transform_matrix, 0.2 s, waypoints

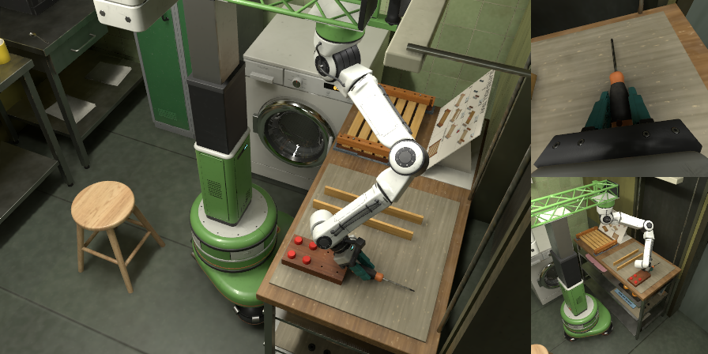R 594 -334 889, 73 -2 -68, -2 -100 0, 33. Base. Camera 673 -1287 2311, -28 62 -73, 91 40 -1
matrix: 0.683 -0.019 0.730 0.594 -0.012 -1.000 -0.015 -0.334 0.730 0.002 -0.683 0.889; gripper: 0.033
base: 0.000 0.000 0.000

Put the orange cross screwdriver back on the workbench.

matrix: 0.682 -0.019 0.731 0.594 -0.012 -1.000 -0.015 -0.334 0.731 0.002 -0.682 0.889; gripper: 0.046
